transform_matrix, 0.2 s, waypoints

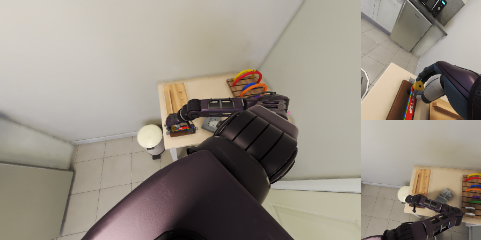R 323 -184 48, 0 0 -100, 68 73 0, 19, tips 12 23 104, 20 55 105, 5 55 105, -8 34 51, -18 33 47. Base. Head -40 62. Camera 99 -45 629, 36 -31 -88, -65 -76 0
matrix: -0.731 0.682 -0.003 0.323 0.682 0.731 -0.004 -0.184 -0.001 -0.005 -1.000 0.048; gripper: 0.019; thumb: 0.012 0.023 0.104; index: 0.020 0.055 0.105; middle: 0.005 0.055 0.105; ring: -0.008 0.034 0.051; little: -0.018 0.033 0.047
base: 0.000 0.000 0.000
head: -0.704 1.077

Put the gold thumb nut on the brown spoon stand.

matrix: -0.400 0.917 -0.002 0.323 0.917 0.400 -0.005 -0.184 -0.004 -0.004 -1.000 0.048; gripper: 0.004; thumb: 0.014 0.034 0.102; index: 0.019 0.052 0.104; middle: 0.005 0.049 0.103; ring: -0.008 0.034 0.049; little: -0.017 0.033 0.045
